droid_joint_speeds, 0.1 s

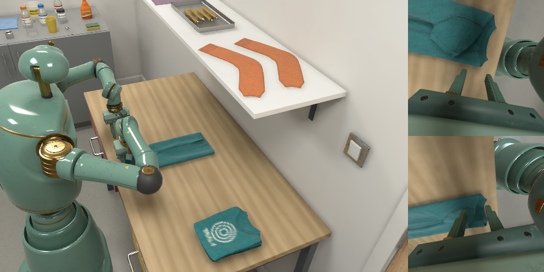R joints 97 41 -88 136 -124 94 -24, 358 -88 100, 1 23 -97, -100 0 -1, 42. L joints 92 40 -82 135 115 -101 35, 362 89 101, 1 -21 -98, -100 0 -1, 43. Torso joints 241. Base. Camera 153 -1245 1142, 34 71 -62, 91 -40 3

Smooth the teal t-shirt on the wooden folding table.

[-0.12, -0.06, -0.07, 0.00, -0.13, -0.07, 0.10, 0.62, -0.13, -0.08, -0.06, -0.03, -0.18, 0.06, 0.02, 0.61, 0.000, 0.000, 0.000, 0.00]
